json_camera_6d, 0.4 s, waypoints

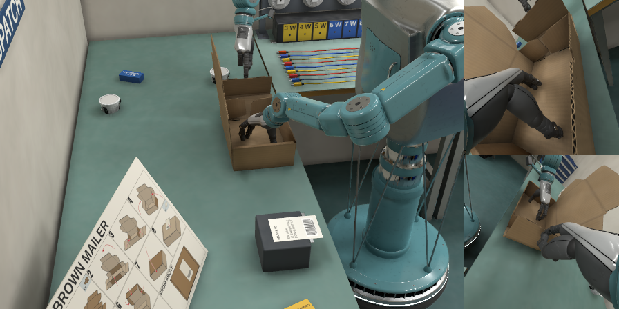R 43 -285 1849, 3 76 65, -20 64 -75, 0, tips 33 78 94, 29 110 121, 6 41 64. L 82 -31 1690, -2 79 61, 69 45 -57, 96, tips 15 12 122, 21 -106 124, 4 -106 126. Base. Camera 1753, -1 -81 -59
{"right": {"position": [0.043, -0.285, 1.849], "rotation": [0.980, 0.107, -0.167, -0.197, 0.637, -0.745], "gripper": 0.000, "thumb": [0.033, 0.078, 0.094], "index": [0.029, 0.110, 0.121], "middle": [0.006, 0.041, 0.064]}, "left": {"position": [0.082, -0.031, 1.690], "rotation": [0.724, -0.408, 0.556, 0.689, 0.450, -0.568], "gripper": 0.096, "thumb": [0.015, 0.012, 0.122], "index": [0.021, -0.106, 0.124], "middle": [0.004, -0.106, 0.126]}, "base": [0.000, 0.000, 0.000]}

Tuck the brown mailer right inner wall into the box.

{"right": {"position": [0.047, -0.266, 1.820], "rotation": [0.980, 0.107, -0.166, -0.196, 0.637, -0.745], "gripper": 0.000, "thumb": [0.033, 0.078, 0.095], "index": [0.029, 0.112, 0.121], "middle": [0.006, 0.040, 0.064]}, "left": {"position": [0.086, -0.017, 1.696], "rotation": [0.724, -0.415, 0.552, 0.690, 0.423, -0.587], "gripper": 0.088, "thumb": [0.015, 0.007, 0.123], "index": [0.021, -0.106, 0.125], "middle": [0.005, -0.096, 0.128]}, "base": [0.000, 0.000, 0.000]}
